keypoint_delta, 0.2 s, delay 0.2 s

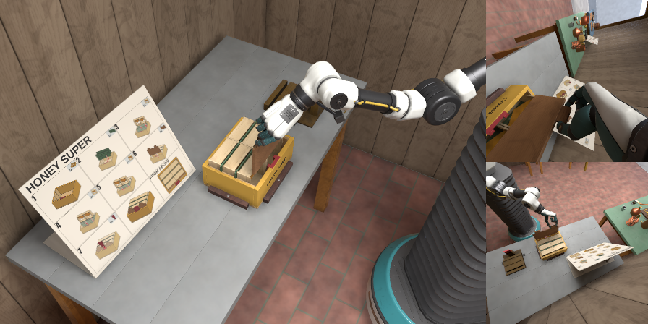R 54 914 877, -53 79 32, -49 2 -87, 20, tips 15 22 124, 15 70 125, 7 45 63, -10 43 56, -22 42 50. Base. Camera 1163, 0 76 65, 100 0 0

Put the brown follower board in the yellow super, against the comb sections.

R500500494492500487507500513t500524493i503478494m500500500r500500500l500500500 B500500500
